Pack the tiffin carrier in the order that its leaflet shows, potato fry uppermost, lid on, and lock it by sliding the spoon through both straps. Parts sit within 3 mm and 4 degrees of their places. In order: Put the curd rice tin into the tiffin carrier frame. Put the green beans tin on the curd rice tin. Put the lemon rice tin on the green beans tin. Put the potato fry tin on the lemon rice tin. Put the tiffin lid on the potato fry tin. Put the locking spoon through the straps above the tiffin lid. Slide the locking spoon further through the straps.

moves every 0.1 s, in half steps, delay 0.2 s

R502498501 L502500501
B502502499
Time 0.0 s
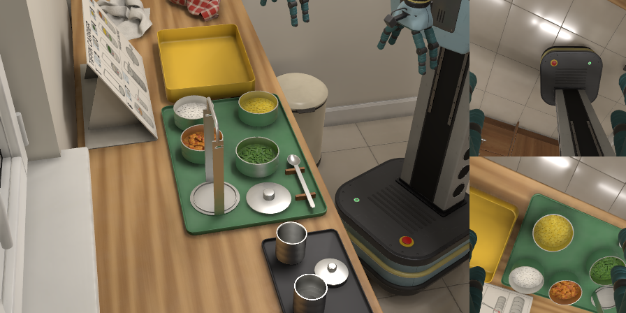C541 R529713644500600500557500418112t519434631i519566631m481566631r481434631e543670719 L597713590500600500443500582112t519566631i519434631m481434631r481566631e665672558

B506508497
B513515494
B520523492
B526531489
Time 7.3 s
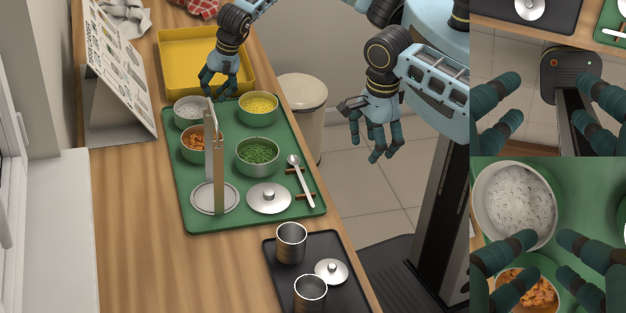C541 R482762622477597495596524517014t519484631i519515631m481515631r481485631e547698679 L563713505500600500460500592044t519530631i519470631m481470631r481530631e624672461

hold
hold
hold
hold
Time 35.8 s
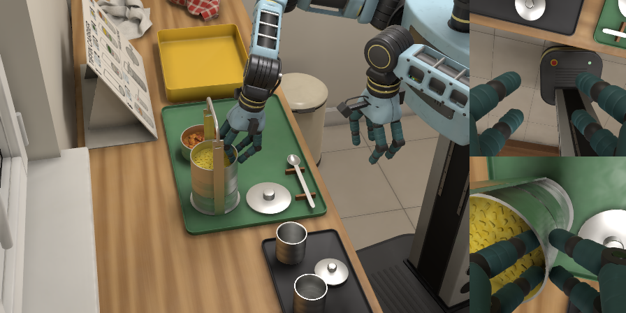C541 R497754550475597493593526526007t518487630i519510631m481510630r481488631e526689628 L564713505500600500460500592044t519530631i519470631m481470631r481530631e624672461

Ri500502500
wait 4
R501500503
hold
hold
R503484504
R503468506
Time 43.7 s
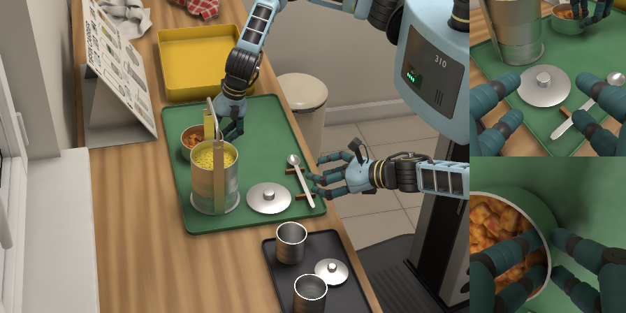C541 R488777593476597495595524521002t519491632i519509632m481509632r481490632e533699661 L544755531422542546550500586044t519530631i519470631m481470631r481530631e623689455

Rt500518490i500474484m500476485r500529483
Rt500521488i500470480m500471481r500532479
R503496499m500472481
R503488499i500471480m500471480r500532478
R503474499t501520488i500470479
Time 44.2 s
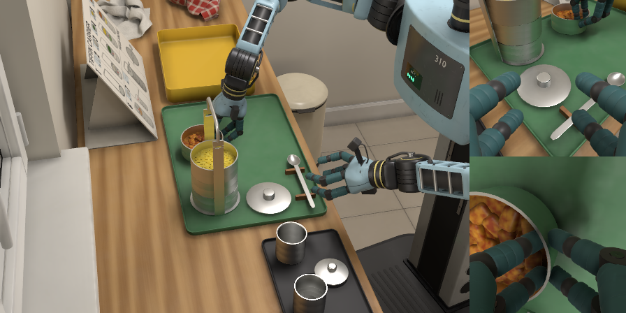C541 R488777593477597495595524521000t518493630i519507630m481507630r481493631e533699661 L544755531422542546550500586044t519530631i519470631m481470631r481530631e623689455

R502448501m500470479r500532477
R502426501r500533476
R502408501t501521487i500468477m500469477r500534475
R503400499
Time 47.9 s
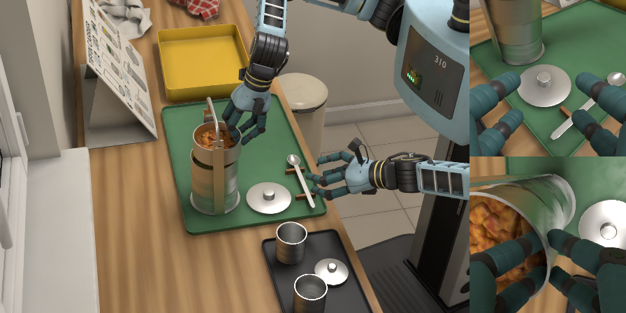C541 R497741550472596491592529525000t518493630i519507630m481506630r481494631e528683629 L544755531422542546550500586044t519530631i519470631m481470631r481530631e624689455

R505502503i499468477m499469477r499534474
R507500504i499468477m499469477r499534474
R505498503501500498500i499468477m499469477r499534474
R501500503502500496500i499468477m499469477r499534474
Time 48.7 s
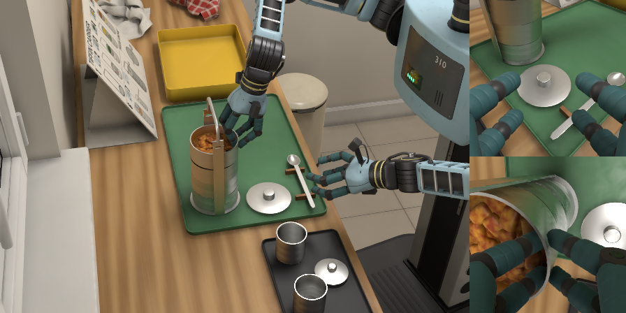C541 R497743550474596492593528526000t518493630i519507630m481506630r481494631e528684629 L544755531422542546550500586044t519530631i519470631m481470631r481530631e624689455

Rt500497500i500503500m500503500r500497500
Rt500495500i500505500m500504500r500495500
Rt500493500i500507500m500507500r500492499
Rt501493500i500507500m500507500
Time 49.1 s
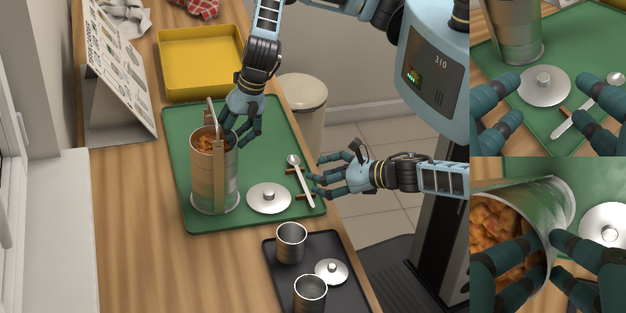C541 R496743550476597493593525526002t518491630i519509630m481509630r481491631e527684628 L544755531422542546550500586044t519530631i519470631m481470631r481530631e624689455

Rt501496501i500504501m500505501
hold
Rr500500501
hold
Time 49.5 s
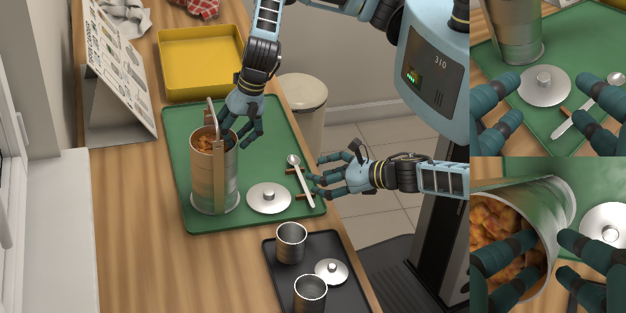C541 R496743550476597493593525526016t519484631i519516631m481516631r481484631e527684628 L544755531422542546550500586044t519530631i519470631m481470631r481530631e624689455

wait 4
R503498504
hold
hold
hold
R502488501
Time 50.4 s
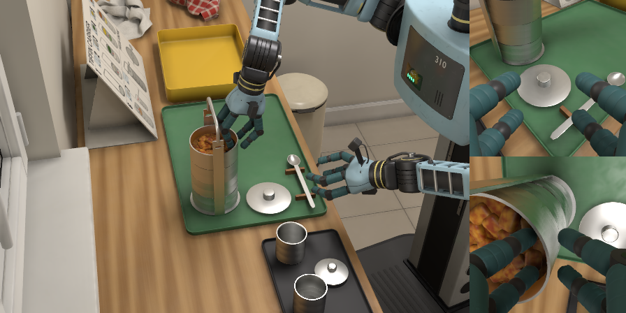C541 R496743550476597492593525526016t519484631i519516631m481516631r481484632e527684628 L544755531422542546550500586044t519530631i519470631m481470631r481530631e624689455

R503472504r500499500
R509452514503500499500
R517444532508502497500
R537468560514504494500
R551504585520506492500 L501500503
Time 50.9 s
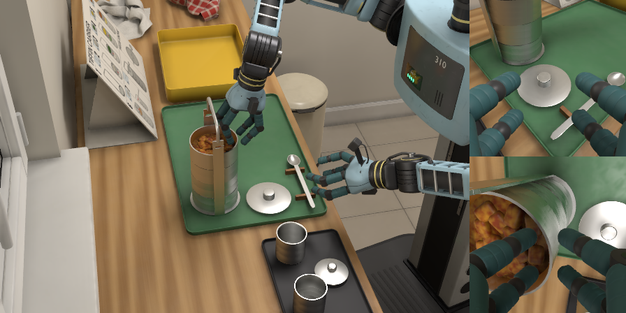C541 R497738551476597493593525526016t519484631i519516631m481516631r481483632e528682630 L544755531422542546550500586044t519530631i519470631m481470631r481530631e624689455

R561532604525506491500 L495502506498496499500
R565544610528508490500 L484506514498490499500
R565546613528508490500 L467512525500480500500
R565546613528508490500e511506557 L450518535500470500500
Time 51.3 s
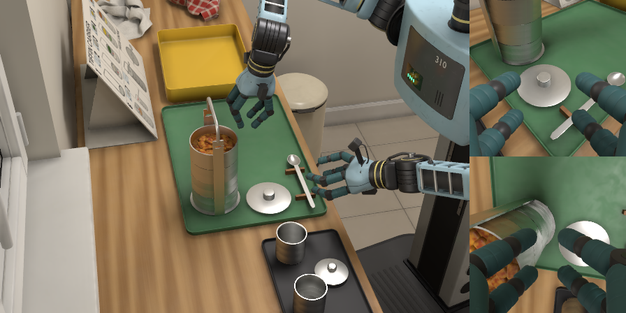C541 R505738565480598505595518526016t519484631i519516631m481516631r481483632e529681639 L543755532421542545549500587044t519530631i519470631m481470631r481530631e621688456

R567548614529508488500 L438524545500462500500
R566546611529508488500 L432526553500456500500
R565544606526506489500 L431526554499456502500
R558540596523506490500 L437524551499458502500
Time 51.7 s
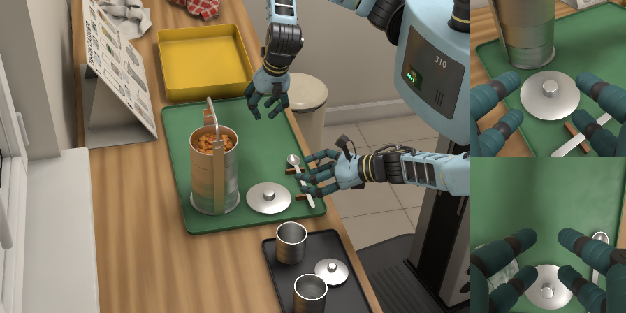C541 R516746584486597521597510523016t519484631i519516631m481516631r481483632e531683650 L534759537415543531534500594044t519530631i519470631m481470631r481530631e601690465

R547530574518506491500 L453518539500466500500
R532520551514504494500 L470512527500476500500
R517510527 L486504513
L495500504
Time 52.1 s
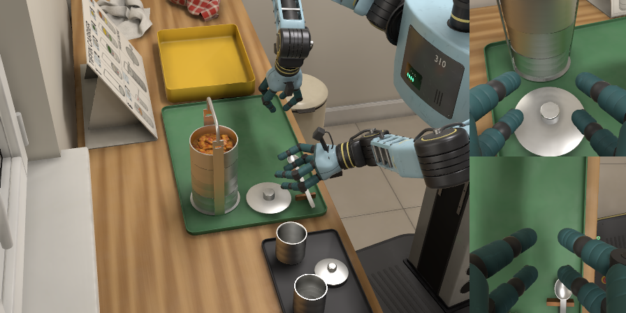C541 R525753600491594532598502521016t519484631i519516631m481516631r481483632e533686657 L523763544410543510512500599044t519530631i519470631m481470631r481530631e586696478

R505502503
R504500500
hold
hold
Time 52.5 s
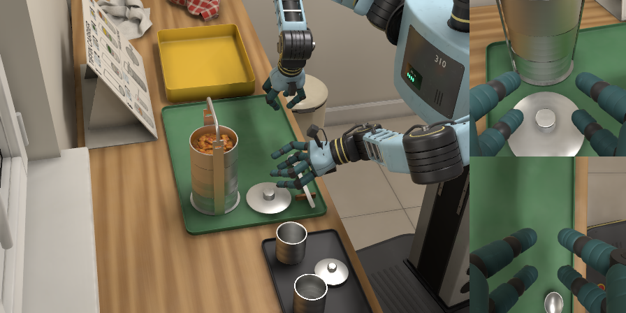C541 R526754602492593535598500521016t519484631i519516631m481516631r481483632e534686658 L522763545410543507508500600044t519530631i519470631m481470631r481530631e585697480

hold
hold
R502498496 L504500497
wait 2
R503500499
hold
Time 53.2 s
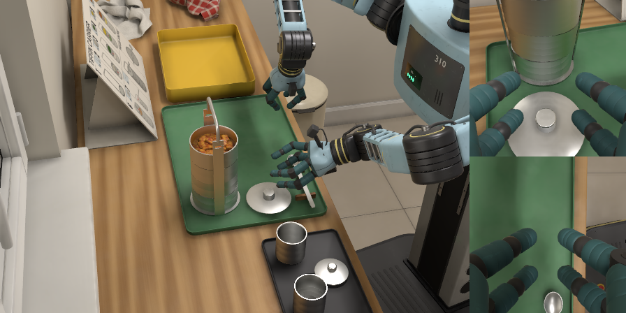C541 R527754602492593535598500521016t519484631i519516631m481516631r481483632e533686657 L522763545410542507508500600044t519530631i519470631m481470631r481530631e585697480

hold
L496508500t500497499i500505499m500505499r500495499
L489520499t500489498i500517496m500517496r500483496
L480540499t500495500i500507499m500508499r500493499
L473552500t500487497i500519494m500519494r500481494
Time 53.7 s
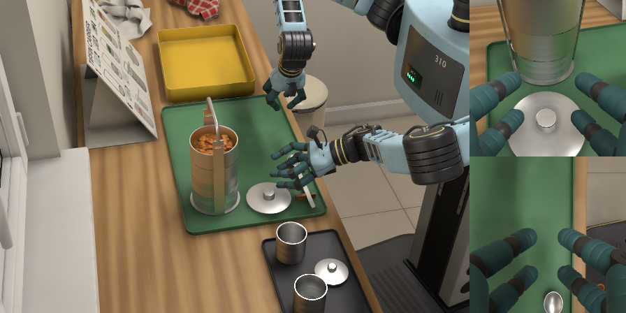C541 R527754602492593535598500521016t519484631i519516631m481516631r481483632e533686657 L522764545410542507508500600040t519528631i519472631m481472631r481528631e585697480

L476556499t500504501i500493502m500493502r500507502
L480550499
L488542501
L493532501
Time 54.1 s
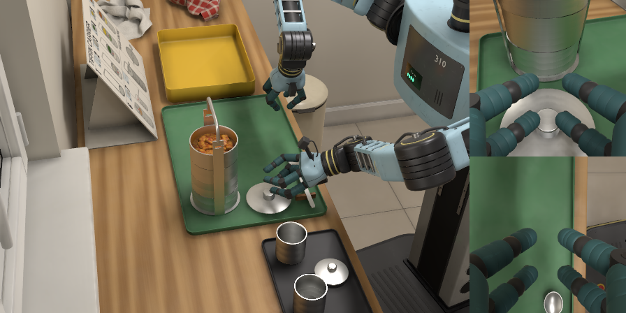C541 R527754602492593535598500521016t519484631i519516631m481516631r481483632e533686657 L517773545410542507508500600023t519521630i519482629m481483629r481518629e583702482

L497520501
hold
hold
Lt500495500i500505500m500505500r500495500
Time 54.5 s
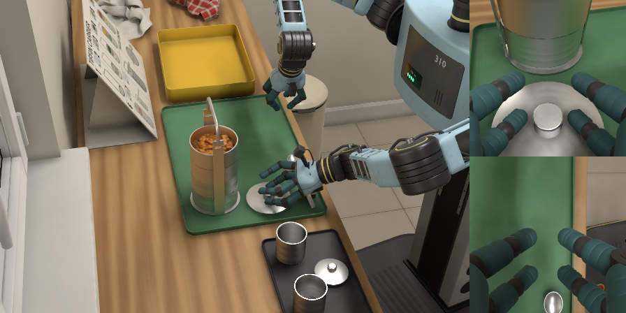C541 R527754602492593535598500521016t519484631i519516631m481516631r481483632e533686657 L516778545410542507508500600037t519527631i519474631m481474631r481526631e582707484

hold
Li500505500m500505500r500495500
Lt500496500i500505500m500504500r500495500
Lt500494498i500510497m500510497r500490497
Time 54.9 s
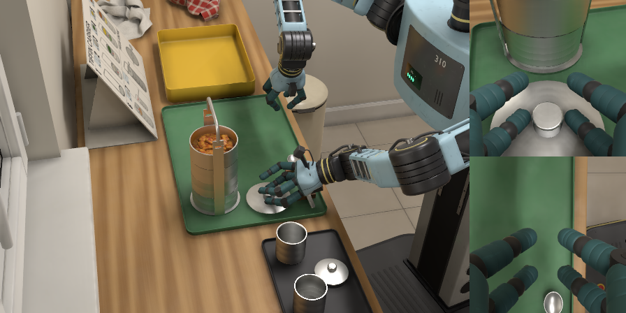C541 R527754602492593535598500521016t519484631i519516631m481516631r481483632e533686657 L516778545410542507508500600028t519522631i519478631m481478631r481522631e582707484

Lt500486495i500522491m500522491r500478491
L503496499t500480491i500530484m500532483r500468483
L503488499500498500500t500487495i500520490m500528487r500473487
L503474499t500510505i500485507m500500501r500500501
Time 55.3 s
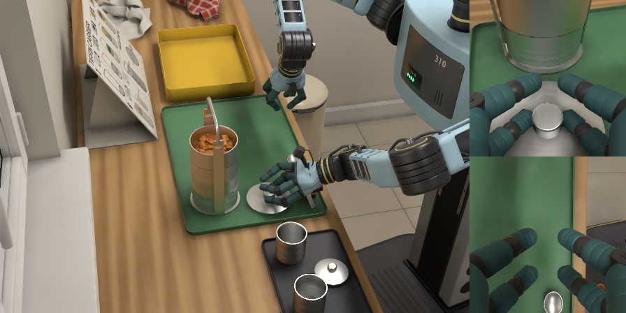C541 R527754602492593535598500521016t519484631i519516631m481516631r481483632e533686657 L516778545410543507508500600004t519512628i519492627m481481630r481519630e582707484

L503450499500496500500t500511505i500483507
L501424498500494500500t500509504i500485506
L502400501500492500500
L502384501499490502500m500503500
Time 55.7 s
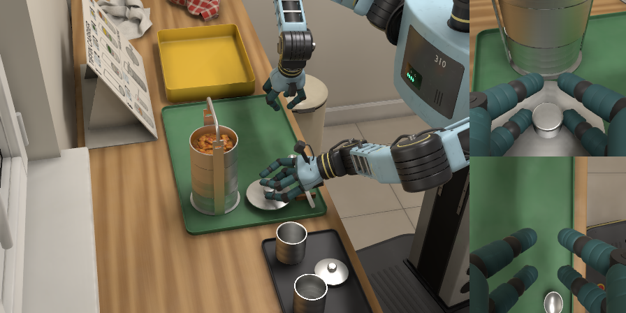C541 R527754602492593535598500521016t519484631i519516631m481516631r481483632e533686657 L516771545410543505506500600018t519518631i519484630m481479632r481521632e582702483

L502376501499490502500r500497500
L502374501500488500500
L501372503500490500500r500499500e523416503
L497376505500488500500m500500499e522410514
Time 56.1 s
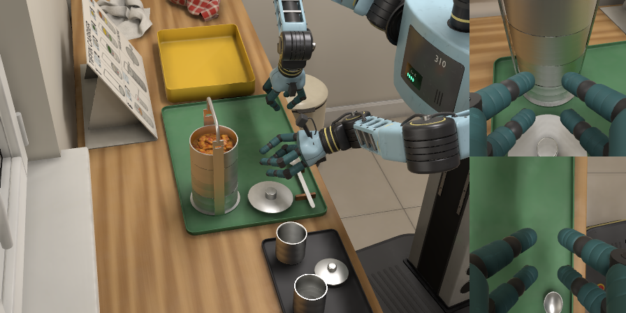C541 R527754602493593535598500521016t519484631i519516631m481516631r481483632e533686657 L516751545410543500500500600021t519519631i519482631m481482632r481518631e585689482

L482396518500486500500e508428533
L468422531500486500500m500499500e490454549
L465452533500488500500
L470474527499490502500
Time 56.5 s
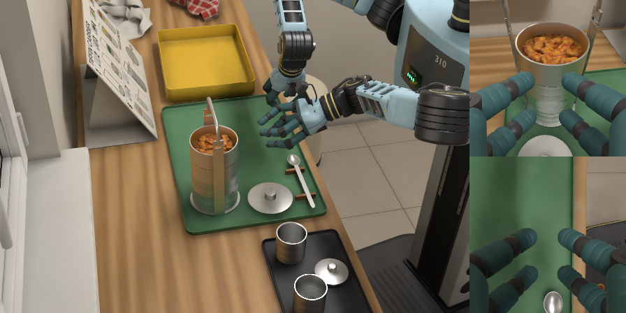C541 R527754602492593535598500521016t519484631i519516631m481516631r481483632e533686657 L514734547410543494494500600021t519519631i519482631m481482631r481518631e587679484

hold
L495496506
L502498501
hold
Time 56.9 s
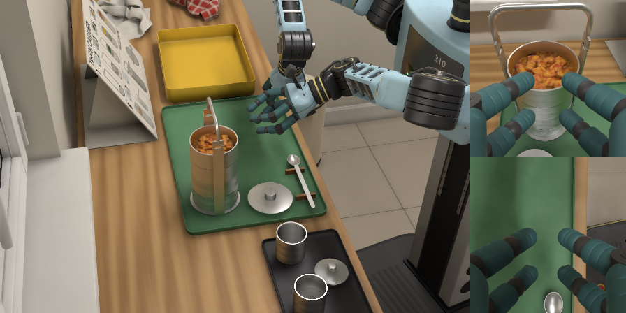C541 R527754602492593535598500521016t519484631i519516631m481516631r481483632e533686657 L509730551410543489488501599021t519519631i519482631m481481631r481518631e584676492

hold
L506510497500502500500t500505500i500494500m500495500r500506500
L513526493500504500500t500511500i500488500m500489500r500512500
L524552488502510501500
R503498499 L536578483502514501500i500493500
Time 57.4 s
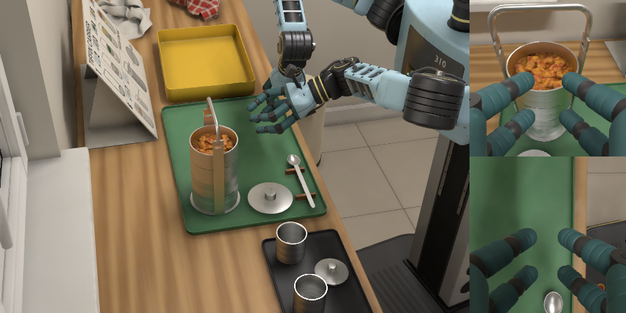C541 R527754602492593535598500521016t519484631i519516631m481516631r481483632e533686657 L509731551410542490489501599026t519521631i519479631m481479631r481521632e584677491

L545598478502516501500
L549612476500518500500
L550612477501518498500
L547604479501518498500
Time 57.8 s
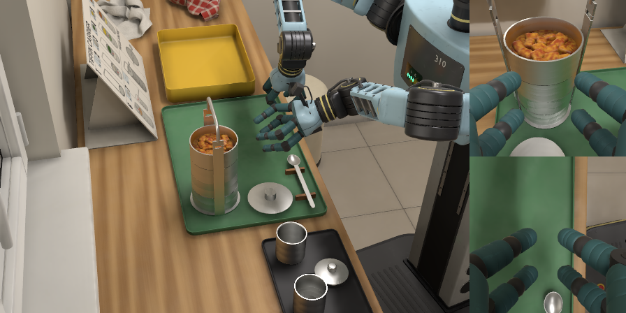C541 R527754602492593535598500521016t519484631i519516631m481516631r481483632e533686657 L514744548409542497497500600043t519530631i519470631m481470631r481530632e584684486

L538580484501514498500
L526554489500510500500
L514528494
hold
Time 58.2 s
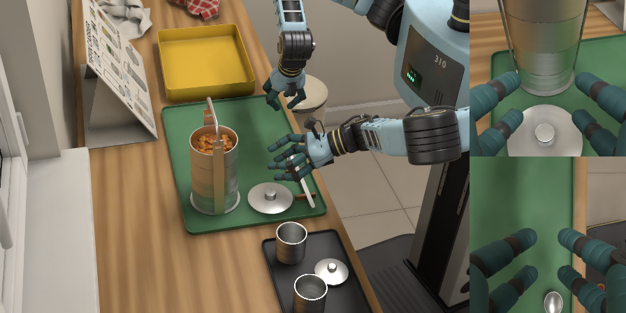C541 R527754602492593535598500521016t519484631i519516631m481516631r481483632e533686657 L521760545410542505506500600043t519530631i519470631m481470631r481530632e584690483

hold
L503500499
hold
hold
hold
